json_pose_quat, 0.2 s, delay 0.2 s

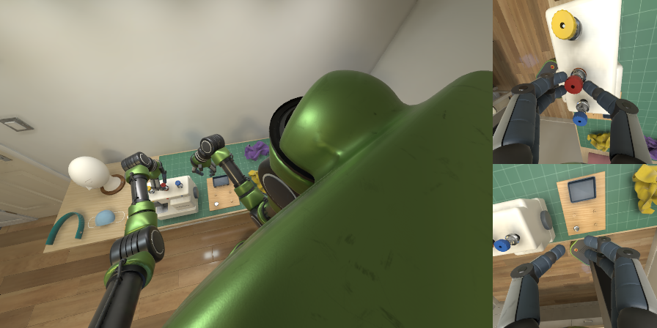R 486 -242 1095, 0 0 -100, -70 -71 0, 28, tips 0 -23 146, 12 22 147, -12 22 147. L 643 -66 1043, -14 19 -97, 57 -78 -24, 23, tips 0 21 145, 12 -20 146, -12 -19 146. Base. Camera 77 -55 1832, 33 -41 -85, -78 -62 0
{"right": {"position": [0.486, -0.242, 1.095], "rotation": [0.000, -0.926, 0.378, -0.002], "gripper": 0.028, "thumb": [0.000, -0.023, 0.146], "index": [0.012, 0.022, 0.147], "middle": [-0.012, 0.022, 0.147]}, "left": {"position": [0.643, -0.066, 1.043], "rotation": [0.115, -0.943, -0.309, 0.038], "gripper": 0.023, "thumb": [0.000, 0.021, 0.145], "index": [0.012, -0.020, 0.146], "middle": [-0.012, -0.019, 0.146]}, "base": [0.000, 0.000, 0.000]}

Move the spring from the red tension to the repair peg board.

{"left": {"position": [0.640, -0.066, 1.043], "rotation": [0.123, -0.984, 0.125, -0.016], "gripper": 0.033, "thumb": [0.000, 0.026, 0.145], "index": [0.012, -0.023, 0.146], "middle": [-0.012, -0.024, 0.146]}}
